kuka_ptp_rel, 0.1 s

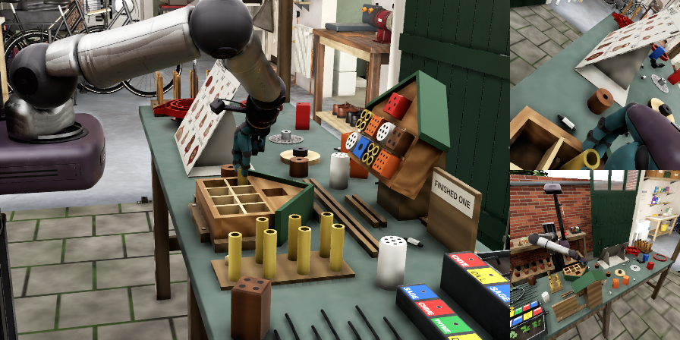R joints 31 73 64 100 -40 35 -54, 473 215 97, -4 2 -100, -1 100 2, 16, tips 15 30 124, 25 60 126, 7 61 125, -10 43 56, -22 42 51. Torso joints 785. Base. Camera 158 -1192 561, 23 92 -31, 97 -23 2

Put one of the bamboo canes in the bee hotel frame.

PTP_REL {A1 0.11, A2 -0.31, A3 0.28, A4 0.09, A5 0.19, A6 0.24, A7 0.10}
GRIP(14.9)
SET_thumb({thumb_x -0.5, thumb_y -4.1, thumb_z 0.5})
SET_index({index_x 0.6, index_y 3.6, index_z 0.6})
SET_middle({middle_x 0.0, middle_y 2.1, middle_z 0.1})
